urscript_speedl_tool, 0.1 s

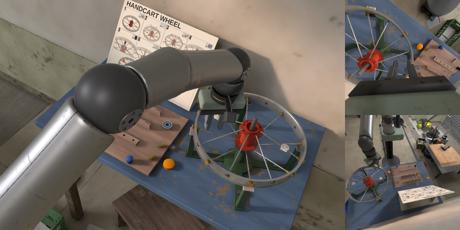R 173 708 596, -1 100 5, -99 -1 -12, 24. Camera 916, 6 75 66, 100 -9 0

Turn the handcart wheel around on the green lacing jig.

speedl(in_tool([-0.063, 0.108, 0.062, 0.04, 0.18, 0.12]), a=5)
rq_move(198)
